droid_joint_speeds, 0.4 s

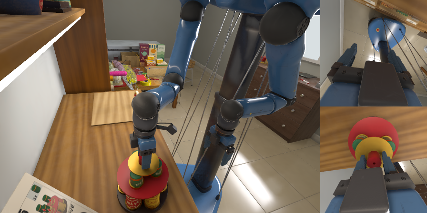R joints -44 34 73 0 -107 52, 476 166 187, 0 0 -100, -14 -99 0, 48. L joints 0 -46 143 0 -97 0, 166 216 131, 0 0 -100, 0 -100 0, 94. Torso joints 807. Base. Camera 629 516 645, -42 -74 -53, -89 45 8

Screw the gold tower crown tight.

[0.00, 0.00, 0.01, 0.00, 0.00, -2.08, 0.49, 0.00, 0.00, 0.00, 0.00, 0.00, 0.00, 0.00, 0.000, 0.000, 0.000, 0.000]
